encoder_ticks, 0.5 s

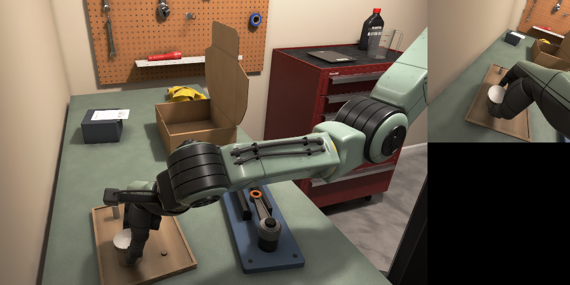R joints -14 43 55 -40 -87 105, 816 45 51, 34 2 -94, 7 -100 0, 32, tips 20 21 149, 20 91 150, 8 53 90, -13 48 80. Torso joints 652. Base. Camera 778 497 490, -23 -85 -47, -97 25 1
1885,2543,2672,1592,1059,3245,32,20,21,149,20,91,150,8,53,90,-13,48,80,652,0,0,2048

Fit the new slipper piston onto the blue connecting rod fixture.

1885,2543,2671,1592,1059,3245,14,21,38,146,22,74,148,8,52,83,-13,48,73,652,0,0,2048
